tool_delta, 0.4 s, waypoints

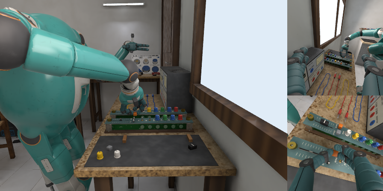R -42 236 670, 4 76 65, 90 -31 30, 5, tips 0 -13 145, 12 5 146, -12 12 147. L -48 -25 1102, 28 7 -96, -96 -4 -28, 126, tips 0 75 145, 12 -74 147, -12 -74 147. Base. Camera 314, 0 25 97, 100 2 0

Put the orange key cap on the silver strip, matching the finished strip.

R500497504498500499495t500503499i500500500m500495498 L500500500
